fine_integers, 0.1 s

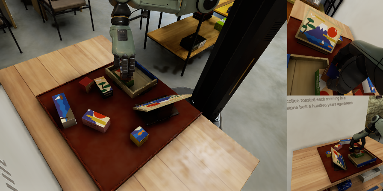R 532 131 105, 2 0 -100, 11 99 0, 38, tips 20 27 148, 30 85 150, 8 84 150, -13 51 67. Base. Camera 667 674 591, -26 -61 -75, -96 28 10
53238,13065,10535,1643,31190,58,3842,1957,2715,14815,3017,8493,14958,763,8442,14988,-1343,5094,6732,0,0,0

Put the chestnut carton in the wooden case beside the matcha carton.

50286,11930,10526,-3685,31203,-19,2365,1856,3615,14615,2978,8048,14880,745,7923,14852,-1343,5194,6732,-15,0,4
